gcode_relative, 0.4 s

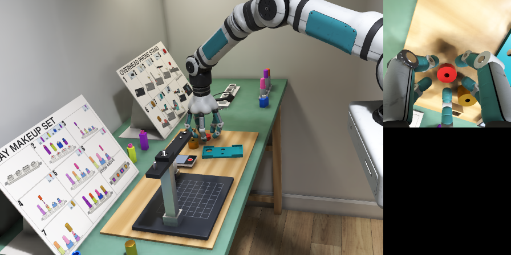R 571 -464 34, 0 0 -100, 58 82 0, 52, tips 0 -34 147, 32 -11 147, 20 27 147, -20 28 147, -34 -11 146. Base. Camera 343 847 670, 19 -89 -42, -98 -16 -10

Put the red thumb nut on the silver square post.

G91 G1 X-0.2 Y0.1 Z-7.7 A0.1 B0.1 C0.0 S36.8
M100 (thumb) 0.0 6.5 0.0
M100 (index) -6.4 2.4 0.1
M100 (middle) -4.6 -4.6 0.1
M100 (ring) 4.2 -5.5 0.1
M100 (little) 5.5 2.4 0.0
